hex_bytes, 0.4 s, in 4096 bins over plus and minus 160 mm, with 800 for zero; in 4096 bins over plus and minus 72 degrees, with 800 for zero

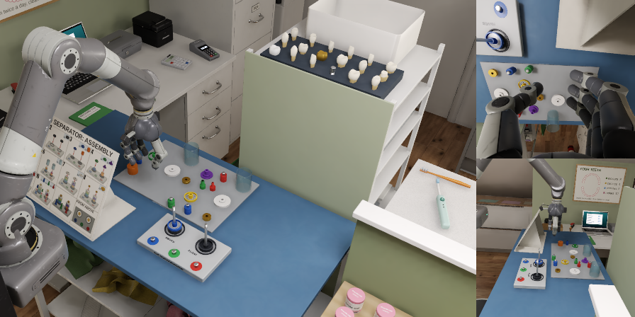R -251 1102 1340, -1 100 0, -82 -1 57, 47, tips 0 -36 176, 30 34 178, 0 34 178, -30 34 178. Base. Camera 1274, 3 63 78, 100 -4 0

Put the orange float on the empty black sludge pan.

632C07878800800800AF8800800800800800800800800800800800800800800800
